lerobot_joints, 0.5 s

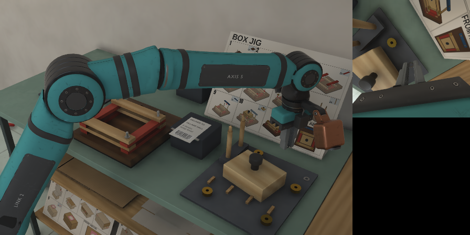R joints 46 27 71 0 81 78, 664 -622 81, 0 0 -100, 83 -56 0, 14. Base. Camera -252 -759 730, 74 40 -54, 47 -88 -1
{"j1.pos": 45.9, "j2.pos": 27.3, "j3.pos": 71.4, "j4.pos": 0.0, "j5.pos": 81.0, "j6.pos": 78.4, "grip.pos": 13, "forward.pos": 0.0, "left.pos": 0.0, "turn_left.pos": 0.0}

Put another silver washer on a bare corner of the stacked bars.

{"j1.pos": 40.9, "j2.pos": 19.6, "j3.pos": 73.8, "j4.pos": 0.0, "j5.pos": 86.5, "j6.pos": 83.3, "grip.pos": 0, "forward.pos": 0.1, "left.pos": 0.0, "turn_left.pos": 0.0}
